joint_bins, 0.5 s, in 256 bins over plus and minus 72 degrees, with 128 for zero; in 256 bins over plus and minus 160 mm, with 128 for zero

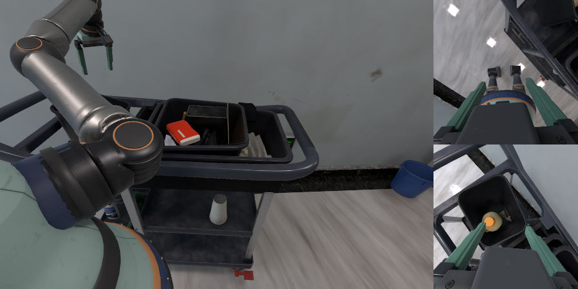R joints 110 -9 82 58 -85 -96 -47, 584 -409 1163, 36 0 -93, -4 -100 -1, 80. L joints 140 3 -100 75 -40 97 -109, 346 -34 1220, 0 0 -100, 0 -100 0, 80. Torso joints 345. Camera -233 -112 1408, 48 -63 -61, -76 -64 5

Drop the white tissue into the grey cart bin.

done
